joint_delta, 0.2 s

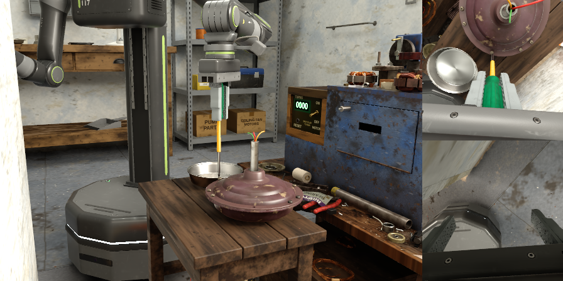R joints 8 3 107 3 -115 3, 424 -234 624, 0 0 -100, 0 -100 0, 110. L joints 7 51 88 50 -96 -97, 430 521 659, 0 0 -100, 99 -14 0, 20. Torso joints 572. Camera 1217 816 778, -91 -36 -21, -37 93 0

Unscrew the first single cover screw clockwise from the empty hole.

L500501500501501210480
